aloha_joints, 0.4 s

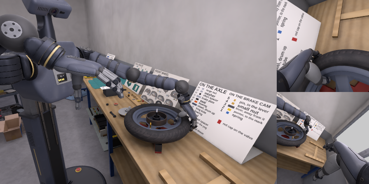R joints 87 79 -63 126 91 -59 15, 471 -240 366, 21 14 -97, 79 55 26, 96, tips 15 -11 124, 21 103 125, 4 105 126, -13 105 122, -28 103 103. L joints 69 13 -59 38 53 -73 19, 707 180 75, -35 0 -94, -94 2 35, 64, tips 15 -6 124, 20 -84 125, 5 -84 125, -12 -85 121, -29 -81 109. Torso joints 715. Base. Camera 694 -568 523, -29 89 -34, 95 32 2
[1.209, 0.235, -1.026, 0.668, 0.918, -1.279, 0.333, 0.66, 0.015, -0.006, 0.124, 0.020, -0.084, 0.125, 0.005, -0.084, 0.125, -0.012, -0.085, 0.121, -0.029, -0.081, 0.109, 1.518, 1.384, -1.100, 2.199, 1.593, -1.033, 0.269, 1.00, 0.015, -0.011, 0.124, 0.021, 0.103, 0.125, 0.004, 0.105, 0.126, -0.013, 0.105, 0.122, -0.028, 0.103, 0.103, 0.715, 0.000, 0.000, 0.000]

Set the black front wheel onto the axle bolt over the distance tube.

[1.217, 0.196, -1.059, 0.693, 0.997, -1.274, 0.120, 0.50, 0.012, -0.022, 0.123, 0.021, -0.073, 0.124, 0.005, -0.078, 0.124, -0.011, -0.081, 0.121, -0.028, -0.079, 0.109, 1.524, 1.387, -1.095, 2.201, 1.600, -1.039, 0.268, 1.00, 0.015, -0.011, 0.123, 0.021, 0.105, 0.125, 0.004, 0.105, 0.126, -0.013, 0.106, 0.122, -0.027, 0.103, 0.103, 0.713, 0.000, 0.000, 0.000]
